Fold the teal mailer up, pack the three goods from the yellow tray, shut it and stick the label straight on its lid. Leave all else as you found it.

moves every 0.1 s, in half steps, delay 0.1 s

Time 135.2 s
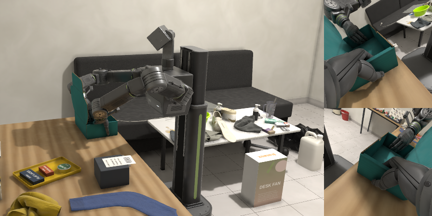C517 R410671734525596515549500413006t514529604i518548605m504547604r489552602l476549591e407633815 L436671683526596512544500410006t514470604i517452604m503451605r489448602l476451591e493592639

hold
hold
hold
R504512504499502504500t500511497i499495499r500499500e504494517 L507514498500496503500t500490496i500503499m500501499r500501500
R506502505492502515500e506476529 L510502501495496514500
R507496507486502525500 L511494502490498526500t500490496
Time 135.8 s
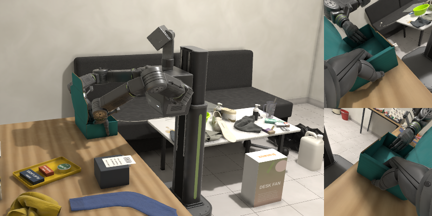C517 R410671734523596514549501413005t514530604i518548605m504547604r489551602l476549591e407631817 L436671683524597511544499410006t514470604i517452604m503451604r489449602l476451591e495591639

R509492505484502529500t500511496i500495498r500499500 L511490502487498529500
R501492501487502523500m500496499 L501490499490498526500t499491497m501502499
R488494495 L487492494494500516500i500505498
R473498489 L471496484
R461500481499502501500 L456498480
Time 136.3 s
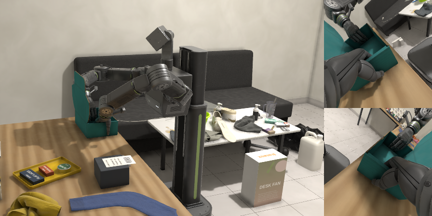C517 R409670733509599506548501412005t514531604i518549605m504548605r489550602l477549591e408628821 L436670682508600504544500410006t514469603i517451605m504450605r489449602l477451592e499588639

R454500477 L449500476500502500500
R449500476499504501500 L445500474
R451498477 L448500474500502500500t501492498m500503499r500501500l499501500
R455500478 L451500477
R464500483 L462498482499502501500
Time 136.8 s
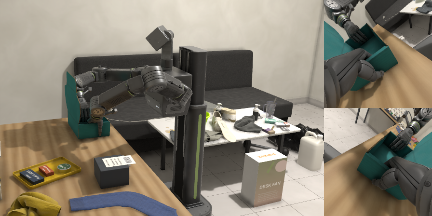C517 R400670729509599505547501412005t514531604i518549605m504548605r489550602l477549591e407629816 L426670678509600504543500410006t514469603i517451604m504450605r489449602l477450592e494591640

R475500489 L474500487
R487500494501502501500 L485498492
hold
hold
hold
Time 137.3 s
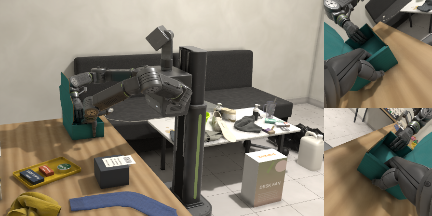C517 R395670727509599506546501411005t514531604i518549605m504548605r489550602l477549591e406629812 L421670675509600504542500409006t514469604i517451604m504450605r489450602l476451592e490593641

R501498501t500509497m500495497r500499500
Li500506499m500504499r500501500l501502500
hold
hold
R503498503 Lt500490497i499507498m500504498
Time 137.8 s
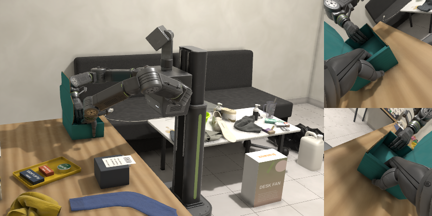C517 R395670727508599506546501411005t514531604i518549605m504548605r489549602l477549591e406629812 L421670675508600504542500409005t514469604i518451605m504451605r489450602l477451592e490593641

R503498506
L504498501
hold
hold
hold
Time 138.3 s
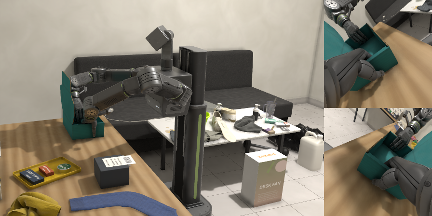C517 R395670727508599506546501411005t514531604i518549605m504549605r489549602l477549591e406629813 L421670675508600504542500409005t514469604i517451605m504451605r489450602l477451592e490592641

Rt501507498i499495498m500495498r500499500 Lt501492498i500506498
Rt500503499i500498499m500498499 Lt500497499i500502499m500501499l500501500
Rt500499500i500501500m500501500r500501500 Lt500501500i500499500m500499500r500499500l500499500
Rt500499500m500501500r500502500l500502500 Lt500501500i500499500m500499500
Rt500498500i500501500m500502500r500502500l500503500 Lt500502500i500498500m500498500r500498500l500498500
Rt500497500i500502500m500502500r500503500l500503500 Lt500502500i500498500m500498500r500497500l500497500
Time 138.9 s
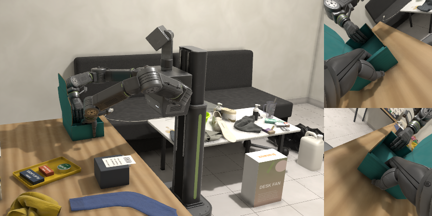C517 R395670727508599506546501411009t513530604i518551605m503551605r489551602l477551591e406629813 L421670675508600504542500409009t514470604i517449606m504449605r489449602l476450592e490592641

Rt500495500i500505500m500505500r500505500l500506500 Lt500505500i500495500m500495500r500495500l500494500
Rt500489501i500511500m500510500r500510500l499512500 L501500501t499511500i500491500m500490500r500490500l499489500
Rt499488501i500511500m500510500r500510500l499512500 Lt499512500i500490500m500490500r500490500l499488500
Rt499491500i500507500m500507500l500509500 Lt499509500l501491499
Rr500504500l501504500
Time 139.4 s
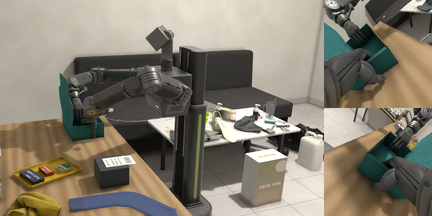C517 R395670727508599506546501411032t513518605i518562605m503561605r489562602l476563592e406629813 L421670675508600504542500409031t513482605i517439606m503438605r489438602l476437592e490592641

hold
Lt500501500
hold
R503498500 L501496501
R503486500 L501484501
R504468501499502501500e500482503 L504468501500498503500e511492497
R507440504496508504500e502468513 L509440502497494506500e528474499
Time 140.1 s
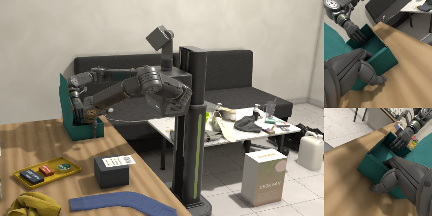C517 R395669727508599506546501411036t512515604i518563605m503563606r489564602l477566592e406628813 L421669675508600504542500409035t513484604i517437606m503437605r489436602l477434591e490592641

R513416506495514509500e504458525 L514416505496490510500e545456501
R518402513493520510500e509454535 L520400502495484512500e561454496
R518400522492526512500 L525398496496480513500e574460489
R515420540492532509500 L531416474504472514500
R510444558489540506500 L537438453511464515500
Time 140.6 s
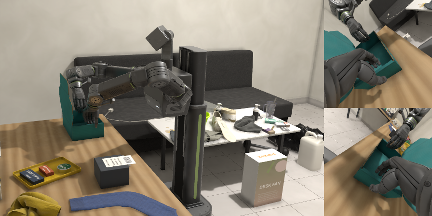C517 R397655729503600502537501407036t512515604i518563605m503563606r489564602l477566592e407621818 L423654675502600502549500413035t513485604i517437606m503437605r489436602l477434591e500585640

R507464573489546503500 L541458434516458515500
R503476583489550501500 L543468426518456516500
R502484588489550501500 L553478424518454516500
R502486591490550499500 L563486425516452518500
R503486589490550499500 L574494430514452518500
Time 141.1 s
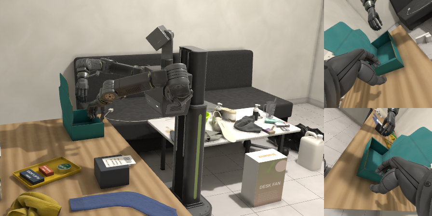C517 R398647742500600494508494400036t512515604i518563605m503563606r489564602l477566592e415619837 L430645663490599510570514430035t513485604i517437606m503437605r489436602l477434591e521586635

R503486589492552500500 L583500435512452519500
R503488589490552502500 L588504439511454521500
R500488589490552502500 L589506443511454521500e643554518
R500486589489550501500 L589508446512454522500e632536536
R500486586489548501500 L587508449511456521500e619518548
